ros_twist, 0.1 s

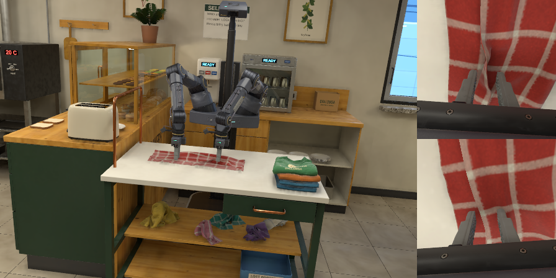R 596 -213 803, 3 0 -100, -100 2 -3, 32. L 591 18 816, 0 -5 -100, -100 2 0, 29. Base. Camera 2503 169 1452, -96 -11 -27, -13 99 6

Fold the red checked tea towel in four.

right_twist: {linear: {x: -0.006, y: -0.003, z: -0.006}, angular: {x: 0.00, y: 0.00, z: 0.00}}
right_gripper: {position: 0.028}
left_twist: {linear: {x: 0.003, y: 0.002, z: -0.006}, angular: {x: 0.00, y: 0.00, z: 0.00}}
left_gripper: {position: 0.026}
cmd_vel: {linear: {x: 0.000, y: 0.000}, angular: {z: 0.00}}
